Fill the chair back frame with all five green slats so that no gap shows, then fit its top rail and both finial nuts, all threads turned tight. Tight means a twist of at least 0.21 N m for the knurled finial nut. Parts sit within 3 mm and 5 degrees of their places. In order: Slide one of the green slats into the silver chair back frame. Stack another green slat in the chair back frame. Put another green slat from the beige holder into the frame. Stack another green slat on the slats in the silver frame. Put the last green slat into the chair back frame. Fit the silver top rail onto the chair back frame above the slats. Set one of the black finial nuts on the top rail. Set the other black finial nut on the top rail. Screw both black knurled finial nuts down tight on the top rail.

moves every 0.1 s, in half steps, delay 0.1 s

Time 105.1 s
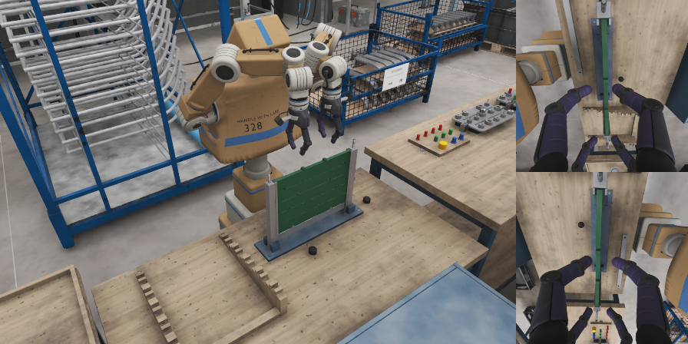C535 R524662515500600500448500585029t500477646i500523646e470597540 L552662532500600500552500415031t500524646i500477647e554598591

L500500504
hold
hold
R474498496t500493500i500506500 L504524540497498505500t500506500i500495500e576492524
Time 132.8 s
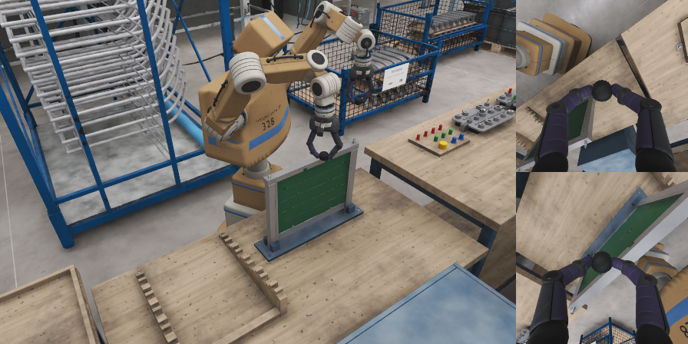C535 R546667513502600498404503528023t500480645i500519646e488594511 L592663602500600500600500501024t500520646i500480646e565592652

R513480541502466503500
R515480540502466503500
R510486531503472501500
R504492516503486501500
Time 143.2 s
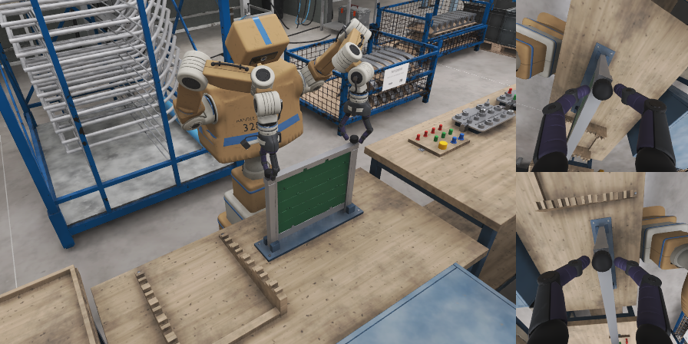C535 R500673498500600500445500583036t500473646i500526647e448596523 L577673545500600500594500466036t500526646i500474647e581599602

R499498502500388500500e504504498 L498496503500388500500e495500497
R499498502500388500500e504502500 L498498503500388500500e498502496
R499498502500386500500e504504498 L498498503500386500500e499502495
R498498503500388500500 L498498503500388500500e499504495
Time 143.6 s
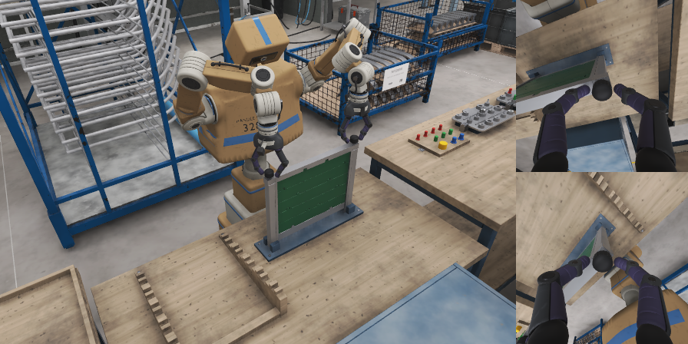C535 R500673498500600500401500515036t500473646i500526647e448596522 L577673546500600500588500547036t500526646i500474647e581598602

R498496503500386500500e503500502 L499498502500388500500e499504495
R498496503498388499500e503504495 L499498502500388500500e498502496
R499498502500388500500e504506493 L498498503500386500500e498502496
R497498501500386500500 L498498503500386500500e499502497
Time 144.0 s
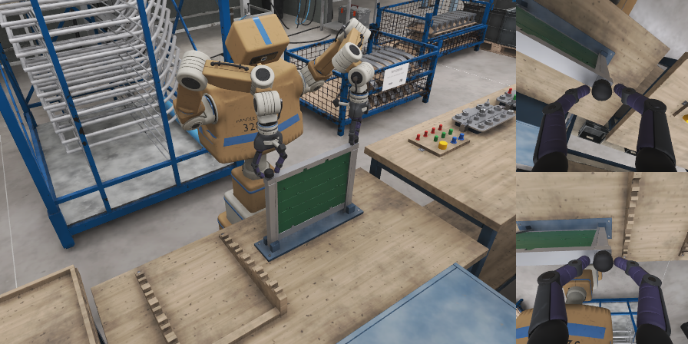C535 R500673498500600500423500437036t500473646i500526647e448596523 L577673546500600500524500597036t500526646i500474647e581598602

R499498502500386500500 L501498503500388500500e499504497
R498498503500396500500 L501496503500396500500
R498496503500436500500 L498498503500434500500e501506494
R499496502500478500500 L498498503498476499500
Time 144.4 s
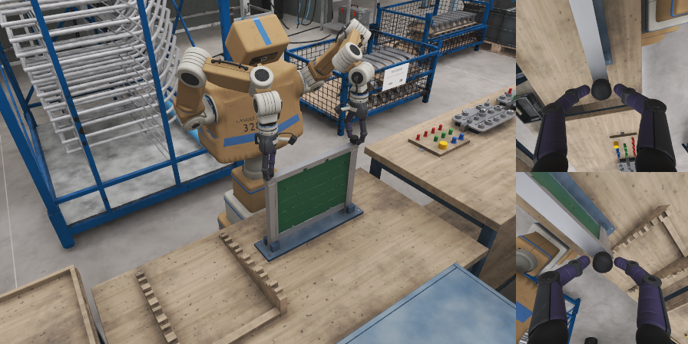C535 R500673498500600500481500402036t500473646i500526647e448594526 L577673546500600501456499590036t500526646i500474647e581599602

R499498502 L498498503498496499500
hold
L499498502
hold
Rt500504500i500495500 L499498502500502500500t500496500i500505500
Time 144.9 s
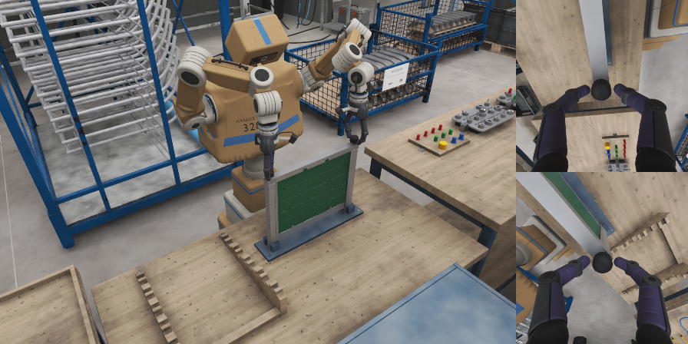C535 R500673498500600500483500401036t500473646i500526647e448594526 L578673546500600500454500589036t500526646i500474647e582599602

R498498503500502500500 L496498502500504500500
R498498503500506500500t500504500i500495500 L496498502500504500500t500496500i500505500
R499498502500506500500t500504500i500499500 L498498503500506500500t500496500i500505500
R499496502500506500500t500501500i500497499 L499498502500506500500t500499500i500503499
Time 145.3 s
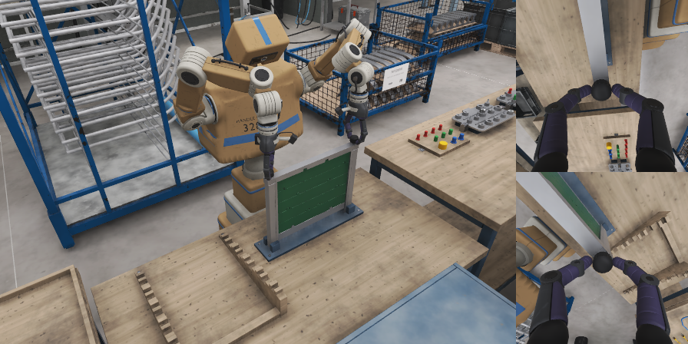C535 R500673498500600500480500402028t500478646i500523647e448594526 L577673546500600500456500590028t500522646i500478647e581599602

R498498503500506500500t500505498i500489496 L498496503500506500500t500493498i500513496
R498498503498528499500t500512495i500479492 L498498503500528500500t500486495i500522491
R498498503500570500500t500516493i500474489 L498498503500570500500t500483493i500526488
R498496503500600500500 L498498503500602500500
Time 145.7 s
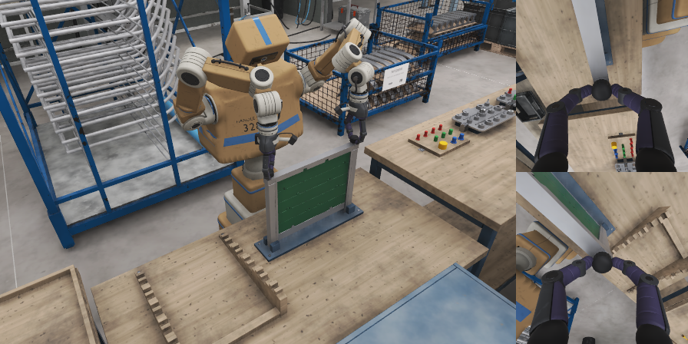C535 R500673498500600500464500407023t500480645i500520646e448595524 L577673546500600500473500596024t500520645i500480646e581598603

R498496503500610500500t500516494i500474489 L498496503500610500500t500483493i500527488
R498496503500612500500 L498496503500612500500i500526489
R500496504500610500500 L498496503500612500500e498500496
R500498504500610500500e506508494 L498496503500610500500
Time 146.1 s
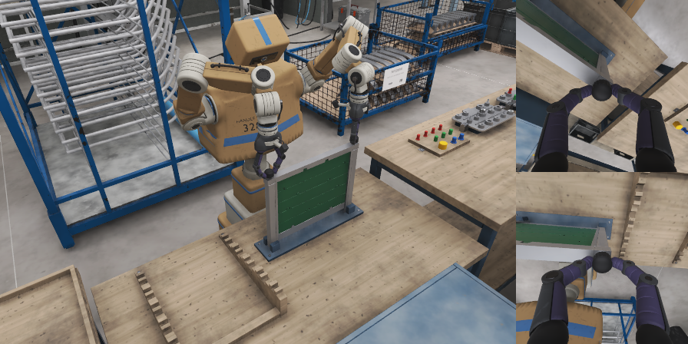C535 R500673498500600500407500463023t500480645i500520646e448598520 L577673546500600500553500585023t500520645i500480646e579596604

R500498504498610499500e504502500 L498498503500610500500e501506494
R499496506500610500500e505500503 L498496503500610500500
R500496504500610500500 L498496503500610500500e500504493
R500496504500610500500e507504500 L498498503500612500500
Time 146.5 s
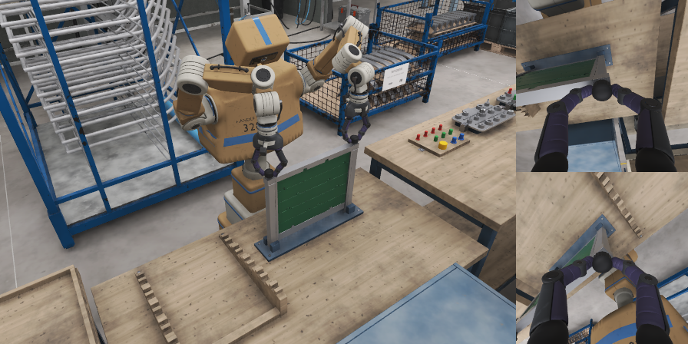C535 R500673498500600500410500543023t500480645i500520646e448598520 L577673545500600500598500520023t500520645i500480646e579596604

R500498504500612500500e507500504 L500498504500614500500e500506493
R501496505500610500500e508500502 L500496504500612500500
R502496504500610500500e507502500 L498498503500610500500e502506492
R502498504500612500500e507502500 L498498503500612500500e503508490
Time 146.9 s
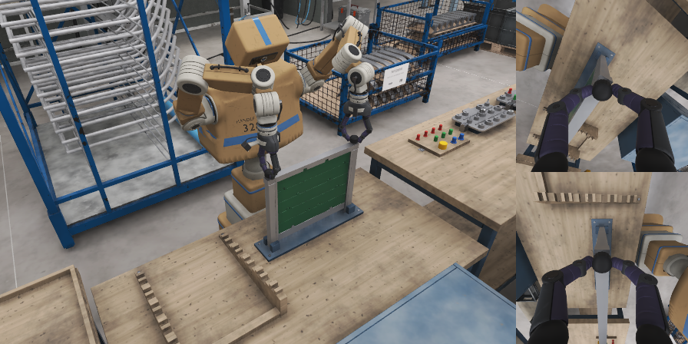C535 R500673498500600500471500596023t500480645i500520646e448598520 L577673546500600500580500439023t500520645i500481646e579596604

R502498504500610500500e507504500 L500496504500610500500
R501496503498612499500e505504499 L498498503500612500500e496502495
R501496503498610499500e504502500 L498498503500610500500e502506492
R501498503500612500500e507502500 L500496504500614500500e501506494
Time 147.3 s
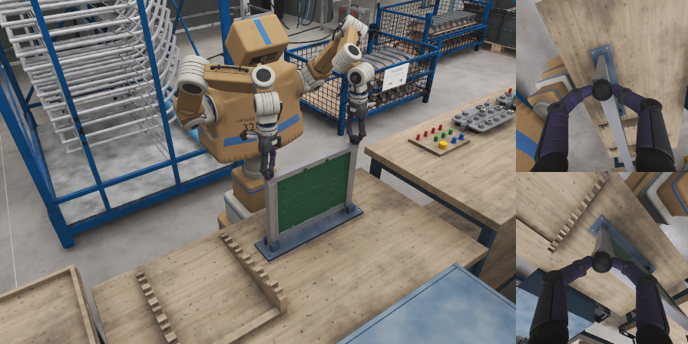C535 R500673498500600500551501586023t500480645i500520646e448598520 L577673546500600500510500401023t500520645i500481646e579596604

R501498503501612498500e507502500 L498498503500614500500
R501496503501612498500e506502501 L498498503500612500500e499504495
R501496503500610500500i500476490e507502500 L498496503500610500500
R501498503500610500500e507504497 L498498503500610500500e499502495
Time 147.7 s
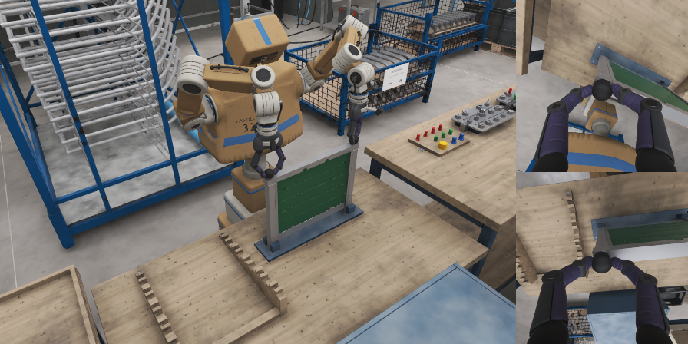C535 R500673498500600500598500519023t500480645i500519646e448598520 L577673546500600500432500427023t500520645i500481646e579596604

R499498502498610499500e504502500 L498498503500610500500e501506494
R499498502498612499500e504502500 L498498503500612500500
R499498502500612500500e507504497 L498498503500612500500
R499498502501584498500 L498496503500586500500
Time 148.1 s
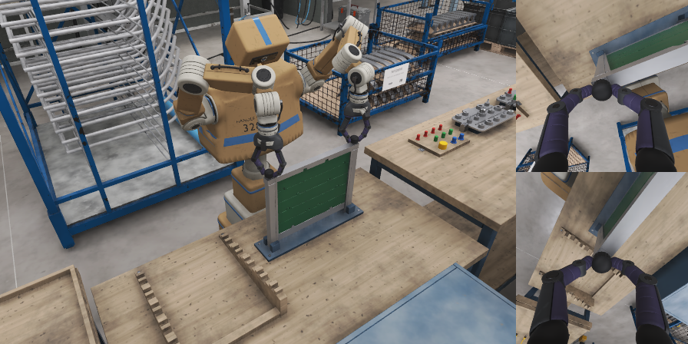C535 R500673498500600500581500441023t500480645i500519646e448598520 L577673546500600500400500500023t500520645i500481646e578595604

R499498502500542500500 L498496503500544500500
R498496503500512500500
hold
hold
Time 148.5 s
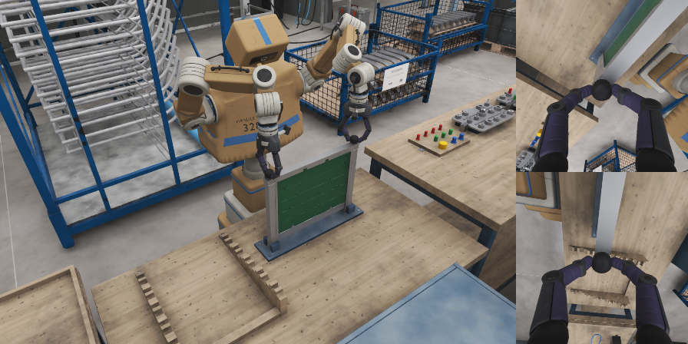C535 R500673498500600500560500420023t500480645i500519646e448599519 L577673545500600500405500530023t500520645i500481646e577594605

R498498503498498499500t500509497i500487496 L498498503500498500500t500491497i500514495
R498498503498496499500t500499500i500499500 L498498503500496500500t500501500i500501500
R499498502500494500500t500498500i500502500 L498496503500494500500t500502500i500498500
R499498502500486500500t500496500i500503500 L500498504500486500500t500504500i500497500
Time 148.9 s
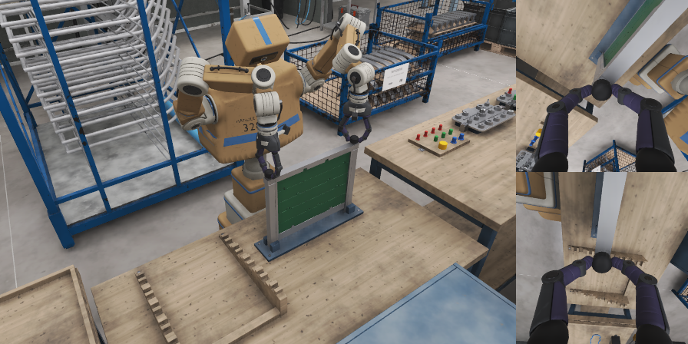C535 R500673498500600500562500421025t500478645i500521646e448599519 L577673546500600500404500528026t500521645i500479647e577594605

R499498502500450500500t500497500i500503500 L501498503500450500500t500504500i500497500
R498498503500412500500 L499498502500412500500t500502500
R498498503500394500500t500499500i500502500e505486519 L499498502500392500500t500501500i500497500
R499498502500390500500t500499500i500502500e505490515 L499498502500388500500t500501501
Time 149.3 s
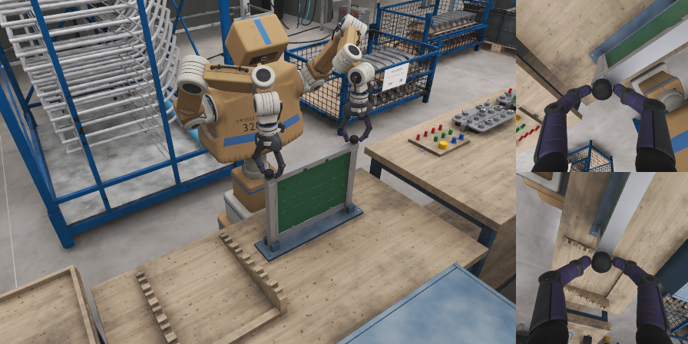C535 R500673498500600500590500457032t500475645i500524646e447597522 L577673546500600500402500482033t500525645i500476647e579596604

R498498503500388500500t500498500i500502500e507500504 L498498503500388500500t500502501
R499496502500388500500e505502499 L498498503500388500500e506512490
R499496502500390500500i500501500e507502500 L498498503500390500500t500501500e500504493
R498498503500390500500 L498498503500390500500e497502493
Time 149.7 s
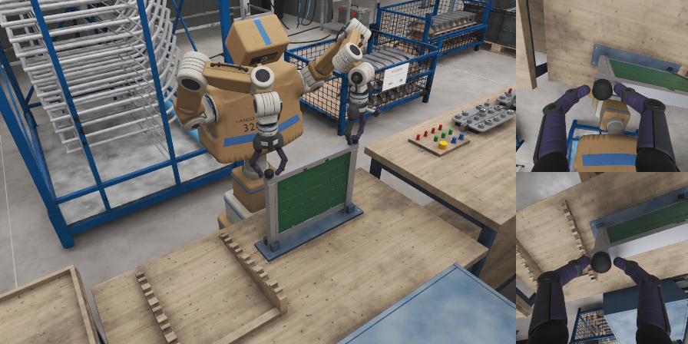C535 R500673498500600500593500537036t500473645i500526646e448596522 L577673546500600500447500415036t500527646i500474647e582598602

R498498503500388500500e504502500 L498498503500388500500e496502495
R498498503498390499500t500500501e506506494 L499498502500390500500e494500494
R499498502498386499500e506506494 L499498502500386500500
R499498502500388500500e507504497 L499498502500388500500e497502493
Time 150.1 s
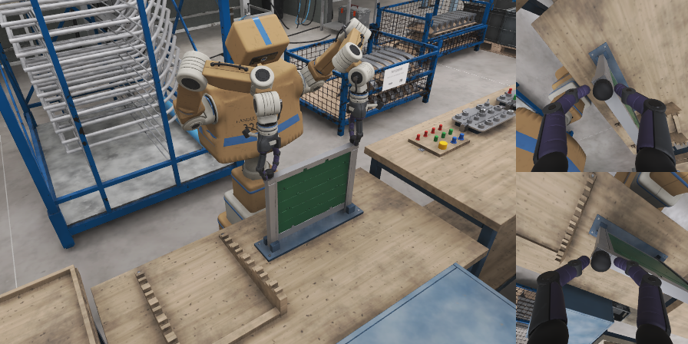C535 R500673498500600500535500594036t500473646i500526647e447596522 L577673546500600500527500404037t500527646i500474647e582599602

R499498502500388500500 L498498503500388500500e493498496
R498498503499388502500e506500501 L498498503500388500500e496500495
R498498503497388501500e505504496 L498498503500388500500e500504493
R499498502500388500500e505504496 L499498502500386500500e497502493
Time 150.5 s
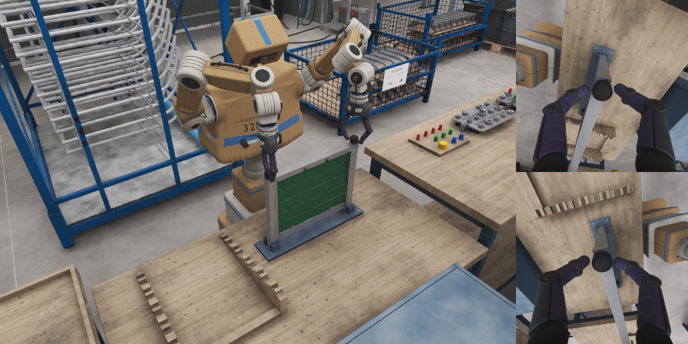C535 R500673498500600500454500589036t500473646i500526647e448596522 L577673546500600500589500455037t500527646i500474647e581598602

R499498502500388500500e505502499 L499498502500386500500e497504493
R499496502500388500500e504502500 L498498503500388500500e499504495
R498496503500390500500e504502500 L498498503500390500500e498502496
R498498503500388500500e503502499 L498498503500388500500e498502496
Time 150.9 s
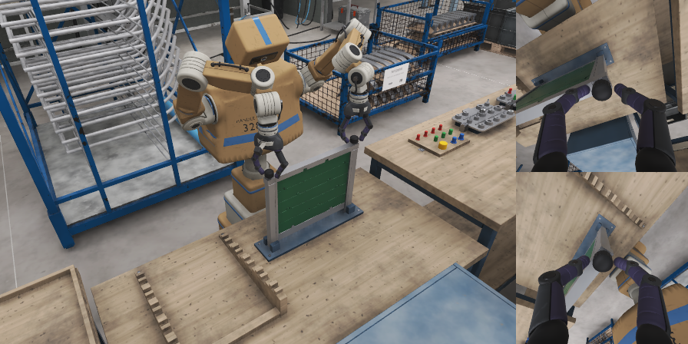C535 R500673498500600500403500526036t500473646i500526647e448596523 L577673546500600500593500536037t500527646i500474647e581598602

R498498503500388500500e504504498 L499498502500388500500e499504495
R497498501500388500500e504504498 L499498502500386500500e498502496
R499498502500388500500 L498498503500388500500e500504496
R499498502500388500500e504502500 L498498503500388500500e502504497
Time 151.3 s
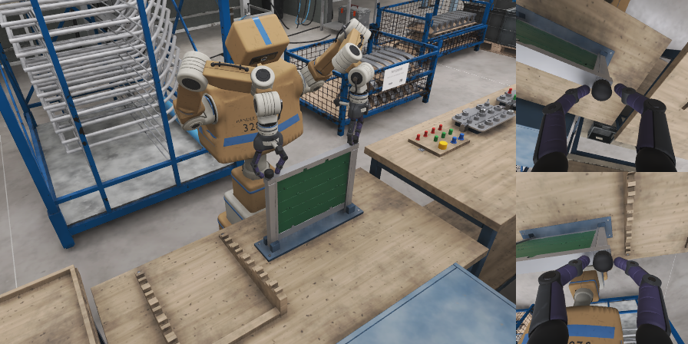C535 R500673498500600500416500445036t500473646i500526647e448596523 L577673546500600500534500594037t500527646i500474647e581599602

R498498503500390500500 L498498503500390500500e498500499
R499498502500396500500 L499498502500396500500
R498496503500436500500 L499498502498436499500
R498496503500476500500 L499498502498476499500
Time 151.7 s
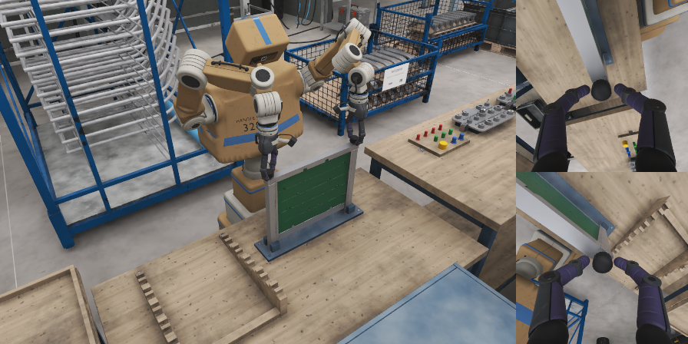C535 R500673498500600500478500403036t500473646i500526647e448595525 L577673546500600501460499592037t500527646i500474647e582599602

hold
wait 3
R499498502
L496498502
hold
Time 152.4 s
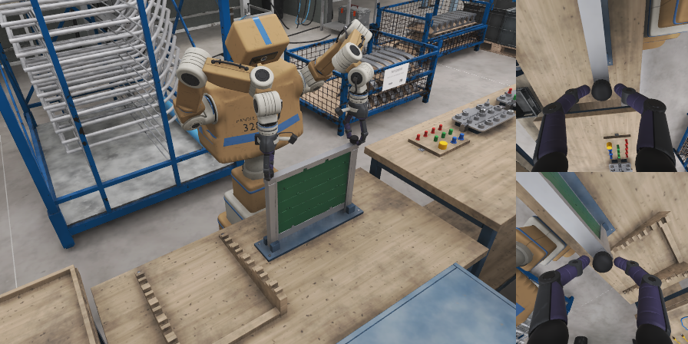C535 R500673498500600500482500402036t500473646i500526647e448594525 L577673546500600500456500590037t500527646i500474647e582599602

hold
hold
R498498503500502500500t500506500i500495500 L498496503500502500500t500495500i500505500
R499498502500504500500 L498496503500504500500
R499498502500506500500t500506500i500495500 L499498502500506500500t500495500i500505500
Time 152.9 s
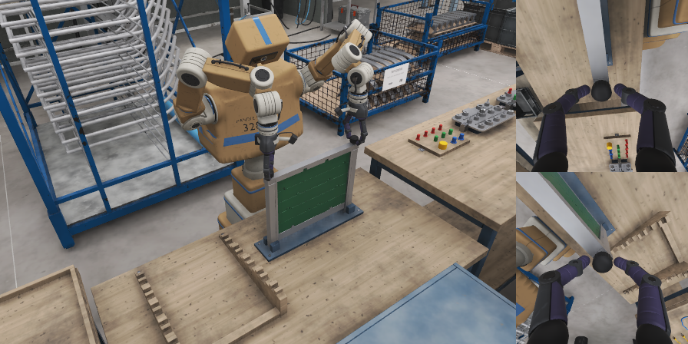C535 R500673498499600500481500402031t500476646i500524647e448595525 L577673546500600500457500590032t500524646i500476647e582599602

R498498503500506500500t500501500i500498500 L499498502500506500500t500499500i500502500
R498498503498506499500t500507497i500490497 L498498503500506500500t500495498i500509497
R499498502498512499500t500514494i500480492 L498498503500512500500t500488495i500518493
R499498502501548498500t500519492i500473488 L498498503500548500500t500482493i500526489e489492503
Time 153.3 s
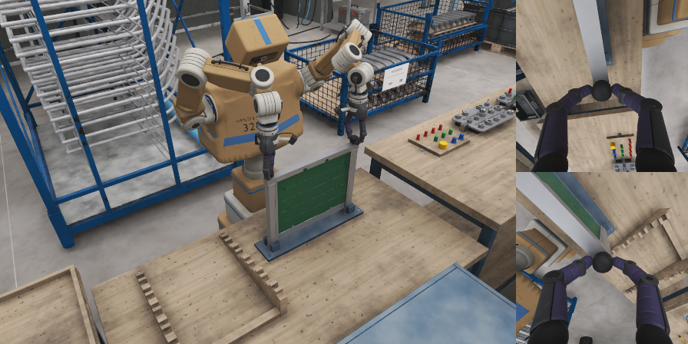C535 R500673498500600499476499403025t500480646i500522646e448595524 L577673545500600500462500592026t500521646i500479646e582599602

R498498503501588498500i500474489 L498498503500588500500
R498496503500608500500i500474489 L498496503500608500500i500526489
R498496503500612500500 L499496502500612500500
R498498503500612500500e507512488 L499498502500612500500t500483493e495500497
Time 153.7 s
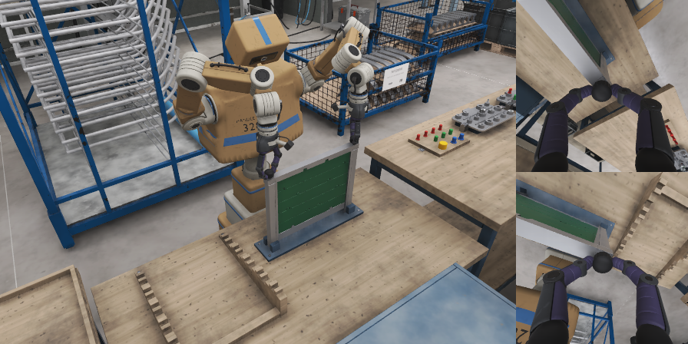C535 R500673498500600500423500436023t500481645i500521646e447598520 L577673546500600500524500597023t500520645i500480646e579596603

R498498503500614500500 L499496502500612500500
R498496503500614500500e508504498 L499496502499612502500e499504495
R498496503500612500500e506498506 L497498501500612500500e502508492
R500498504500612500500 L497498501500614500500e502508492
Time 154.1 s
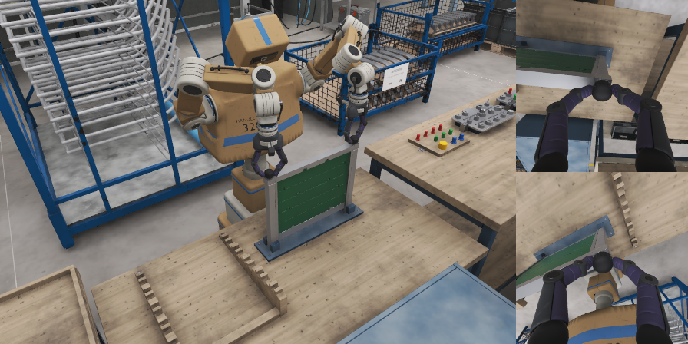C535 R500673498500600500401500514023t500481645i500521646e448598520 L577673546500600500588500548023t500520645i500481646e579596604

R500498504500612500500e507502500 L497496501500614500500
R500496504501612498500e506498506 L497498501500612500500e496502495
R500496504500614500500 L496498502498612499500e501506494
R500498504500614500500e505504499 L496496502500612500500
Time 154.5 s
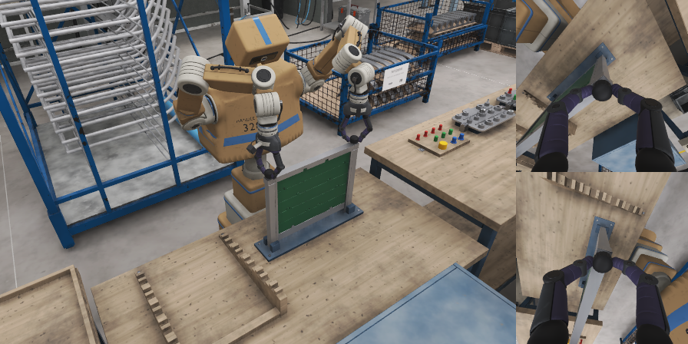C535 R500673498500600500444500583023t500481645i500521646e448599520 L577674546500600500594500467023t500521645i500481646e579596604

R500498504500612500500e505498503 L496496502500612500500e497502493
R500496504501608498500e504500500 L495498501500610500500
R501496505501610498500e505504499 L496498502499612502500e500504493
R501498505500612500500e506502501 L495496501500612500500e502506492
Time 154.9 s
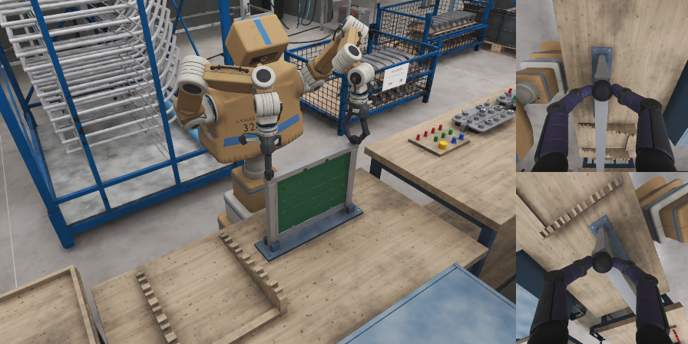C535 R500673498500600500525500597023t500480645i500520646e447599520 L578674546500600500539500408023t500520645i500481646e579596604

R502498504500610500500e509502501 L495498501500612500500e501508491
R501496503500610500500e507504500 L495498501500612500500e500506493
R501496503498612499500e506502501 L495498504502612501500
R501498503498612499500e505502499 L495498504502610501500e498502496
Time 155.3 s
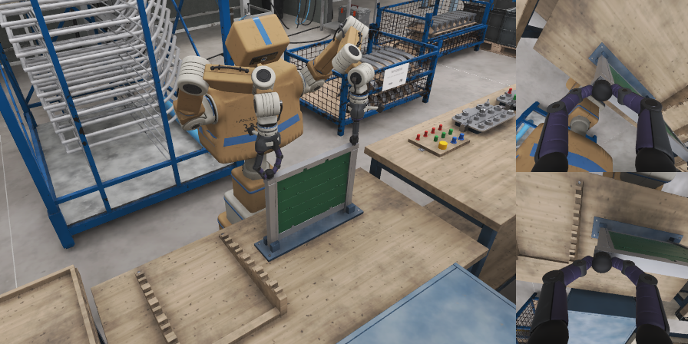C535 R500673498499600500588500548023t500480646i500520646e448599520 L578674545500600500459500409023t500520645i500481646e579596604

R501498503501612498500e505502499 L495498504500612500500e501506494
R501496503501612498500e506502501 L495498504499612502500e501504494
R501496503498612499500e505504499 L495498504500612500500e499502495
R499498502498612499500e507504497 L495498504500612500500
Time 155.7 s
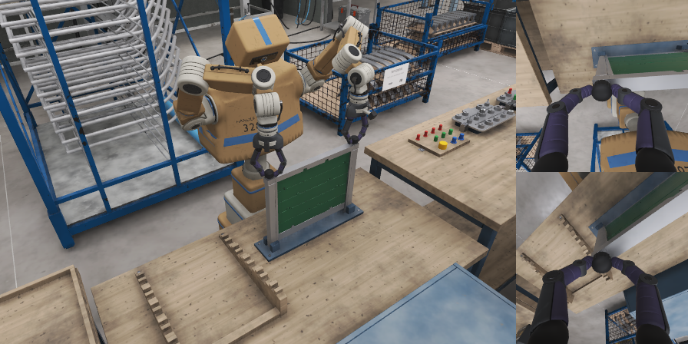C535 R500673498500600500594500467023t500480646i500520646e448599520 L577674545500600500405500469023t500520645i500480646e579596604

R499498502501604498500 L497498505502606501500
R499496502501566498500 L497498505502566501500
L497496505500522500500
hold
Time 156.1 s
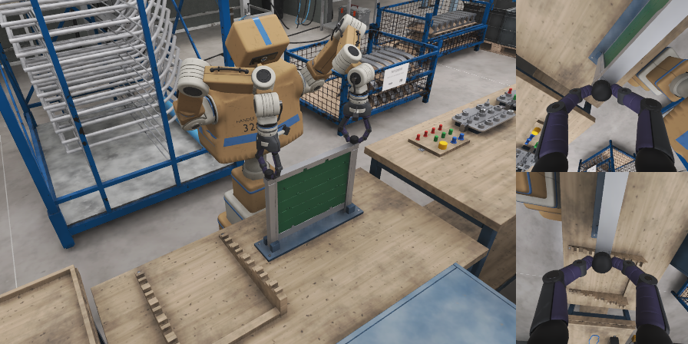C535 R500674498500600500559500419023t500480646i500520646e448600518 L577674545500600500404500529023t500520645i500480646e577595605

hold
Rt500514495i500481493 L498498503500496500500t500487495i500520492
R499498502500496500500t500505498i500493498 L497498505500494500500t500496499i500507498
R499498502500494500500t500499500i500501500 L497498505502492501500t500501500i500499500
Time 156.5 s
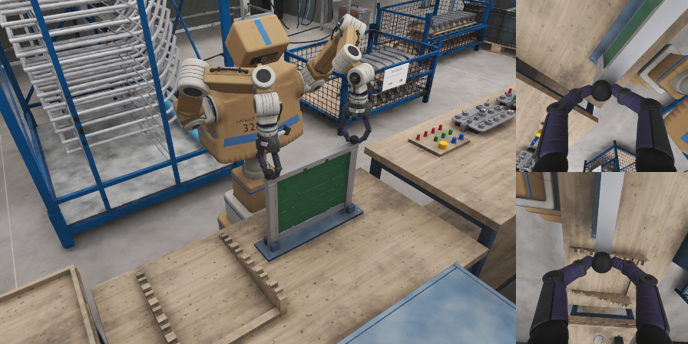C535 R500673498500600500559500419023t500480646i500520646e448600518 L577674545500600500404500528024t500520645i500480646e577595605

R498498503500486500500t500497500i500503500 L498498503502486501500t500503500i500498500
R498498503500450500500t500496500i500504500 L500498504500450500500t500505500i500497500
R498498503500410500500e506486517 L500498504500410500500
R499498502498394499500t500498500 L498498503500392500500t500502500
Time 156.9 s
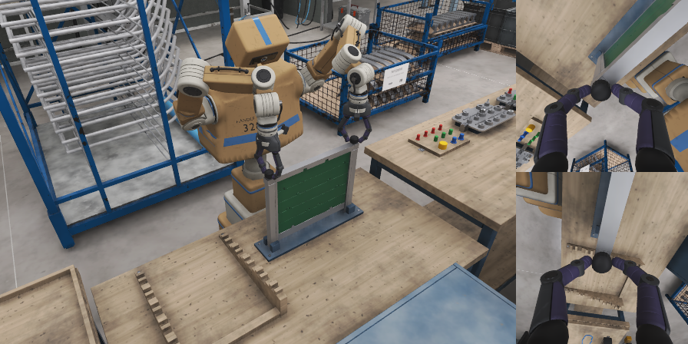C535 R500674498500600500579500438031t500475646i500524646e448598520 L577674546500600500400500502032t500524645i500476647e579596604

R499496502498390499500t500499500i500502500 L499498502500388500500t500501500i500499500
R498498503500386500500t500499500e508496507 L499498502500386500500t500501500i500499500
R498498503500386500500t500499500e507502500 L499498502500386500500t500502501i500499500e502508492
R499498502500388500500 L498498503500388500500i500499500e496500495
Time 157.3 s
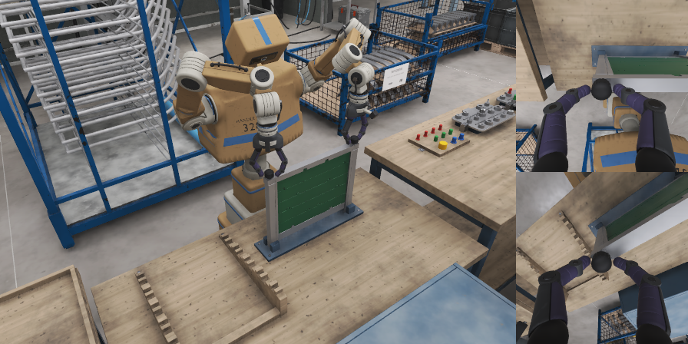C535 R500674498500600500599500517035t500474646i500526646e447597522 L577674546499600500432499427034t500526645i500475647e582599602

R499496502500390500500e507502500 L498498503501390498500e494500494
R498496503498388499500e508506495 L498498503500388500500e497502493
R499500502498388499500e506506494 L499498502500388500500e497502493
R499498502499390502500e507504497 L499498502500390500500e497502493
